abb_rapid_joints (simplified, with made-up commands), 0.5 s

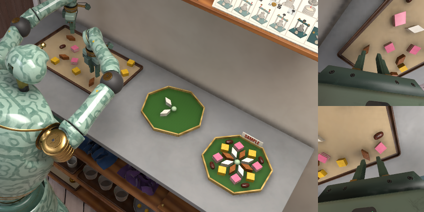R joints 131 -2 -98 70 -102 108 37, 559 64 95, -1 0 -100, -2 -100 0, 31. L joints 116 38 -76 48 131 -135 13, 687 399 92, -1 1 -100, -72 -69 0, 31. Torso joints 121. Base. Camera -259 -1023 1377, 52 42 -74, 70 -71 8
T_ROB_R: MoveAbsJ [131.0,-2.1,-98.1,70.4,-102.1,107.8,37.2], v10, fine, tool0;
T_ROB_R: g_MoveTo 31.0;
T_ROB_L: MoveAbsJ [116.4,37.9,-76.3,47.6,131.4,-134.7,13.1], v10, fine, tool0;
T_ROB_L: g_MoveTo 30.9;
Set_torso [121.5];
Set_base [0.0,0.0,0.0];

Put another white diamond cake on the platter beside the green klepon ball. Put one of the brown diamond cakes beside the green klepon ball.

T_ROB_R: MoveAbsJ [129.1,-2.5,-98.6,70.7,-102.9,106.1,38.7], v60, fine, tool0;
T_ROB_L: MoveAbsJ [114.3,38.1,-75.4,47.1,128.7,-132.1,11.0], v60, fine, tool0;
Set_base [-2.1,16.6,0.6];
